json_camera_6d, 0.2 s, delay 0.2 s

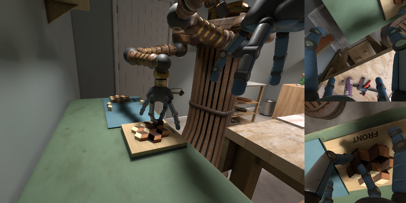R 31 93 723, -5 95 30, -63 21 -75, 23, tips 0 -22 178, 115 0 177, 0 21 178, -119 0 176. L 245 -43 315, -4 95 30, -59 -27 76, 195, tips 0 110 179, 110 0 179, 0 -110 179, -110 0 179. Base. Camera 377, 4 -95 -30
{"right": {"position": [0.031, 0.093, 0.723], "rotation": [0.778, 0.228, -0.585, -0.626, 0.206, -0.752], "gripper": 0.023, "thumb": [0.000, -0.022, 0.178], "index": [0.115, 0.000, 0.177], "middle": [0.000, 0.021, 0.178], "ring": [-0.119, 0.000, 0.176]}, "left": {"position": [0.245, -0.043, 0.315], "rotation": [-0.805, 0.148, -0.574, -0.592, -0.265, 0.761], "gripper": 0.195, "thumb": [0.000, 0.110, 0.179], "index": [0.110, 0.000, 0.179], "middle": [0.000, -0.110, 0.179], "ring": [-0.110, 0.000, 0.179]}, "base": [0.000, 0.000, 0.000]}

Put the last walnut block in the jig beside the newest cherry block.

{"right": {"position": [0.030, 0.102, 0.725], "rotation": [0.778, 0.227, -0.586, -0.626, 0.205, -0.752], "gripper": 0.009, "thumb": [0.000, -0.011, 0.172], "index": [0.115, 0.000, 0.177], "middle": [0.000, 0.005, 0.170], "ring": [-0.119, 0.000, 0.176]}, "left": {"position": [0.245, -0.043, 0.315], "rotation": [-0.805, 0.147, -0.575, -0.592, -0.265, 0.762], "gripper": 0.195, "thumb": [0.000, 0.110, 0.179], "index": [0.110, 0.000, 0.179], "middle": [0.000, -0.110, 0.179], "ring": [-0.110, 0.000, 0.179]}, "base": [0.000, 0.000, 0.000]}
